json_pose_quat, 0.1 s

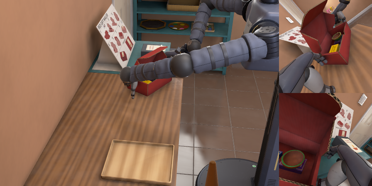R 489 -262 843, 32 8 -94, 76 -61 21, 69, tips 15 5 124, 24 89 125, 6 89 125, -10 40 66, -21 39 60. L 621 3 845, 2 -24 -97, -10 97 -24, 71, tips 15 -4 124, 24 -89 125, 6 -90 125, -10 -40 66, -21 -39 59. Base. Camera 360 1552 1763, 13 -85 -51, -99 -15 0
{"right": {"position": [0.489, -0.262, 0.843], "rotation": [0.037, 0.883, 0.439, 0.163], "gripper": 0.069, "thumb": [0.015, 0.005, 0.124], "index": [0.024, 0.089, 0.125], "middle": [0.006, 0.089, 0.125], "ring": [-0.010, 0.040, 0.066], "little": [-0.021, 0.039, 0.060]}, "left": {"position": [0.621, 0.003, 0.845], "rotation": [0.004, -0.051, 0.991, -0.120], "gripper": 0.071, "thumb": [0.015, -0.004, 0.124], "index": [0.024, -0.089, 0.125], "middle": [0.006, -0.090, 0.125], "ring": [-0.010, -0.040, 0.066], "little": [-0.021, -0.039, 0.059]}, "base": [0.000, 0.000, 0.000]}

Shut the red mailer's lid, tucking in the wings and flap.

{"right": {"position": [0.490, -0.252, 0.843], "rotation": [0.039, 0.881, 0.442, 0.164]}, "left": {"position": [0.620, -0.002, 0.844], "index": [0.023, -0.090, 0.126], "ring": [-0.010, -0.041, 0.065]}}
